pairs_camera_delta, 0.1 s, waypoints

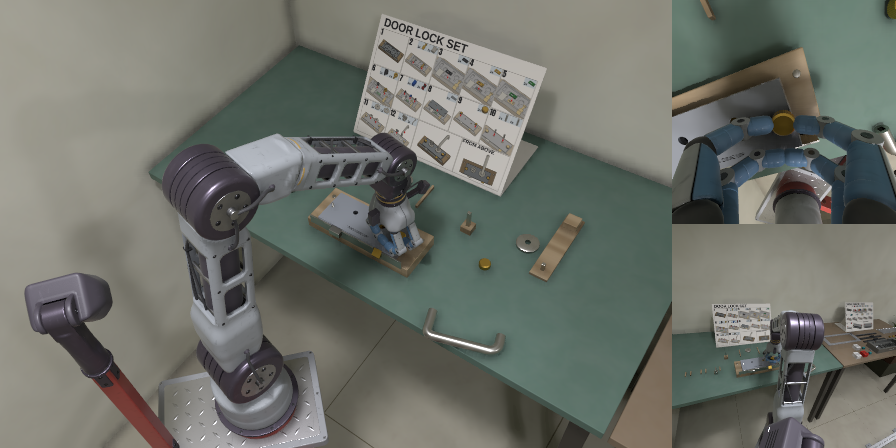R 121 40 1357, 10 62 78, 57 60 -56, 19, tips 19 -17 131, 18 17 131, -18 6 127, -18 -6 127. Base. Camera 1143, -10 -63 -77

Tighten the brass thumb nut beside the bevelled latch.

position x=-3 y=-10 z=+9 rotation rx=+4.3 ry=+27.4 rz=+34.6 grip=-15 thumb thumb_x=+0 thumb_y=+10 thumb_z=-6 index index_x=+0 index_y=-16 index_z=-8 middle middle_x=+0 middle_y=-5 middle_z=-4 ring ring_x=+0 ring_y=+4 ring_z=-2 | base forward=+0 left=+0 turn_left=+0.0
